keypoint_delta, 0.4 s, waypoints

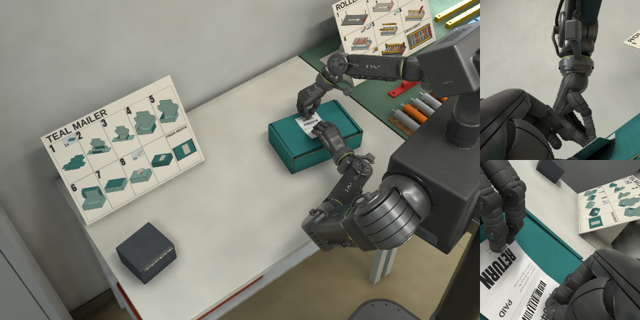R 155 1302 1281, -5 100 -2, -93 -5 -36, 0, tips 12 36 104, 17 43 106, 3 40 105, -10 42 103, -23 44 92. L 193 1286 1198, -37 53 76, 28 85 -45, 18, tips 13 -22 104, 18 -53 105, 3 -53 106, -10 -53 102, -24 -54 92. Base. Camera 1391, -4 76 65, 100 5 0

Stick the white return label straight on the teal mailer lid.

R517503509505500501496500498t501507498i500494498m500499499r500500500l500500500 L498487448525528486518492516t500512500i500484500m500484500r500484500l501487500 B500500500
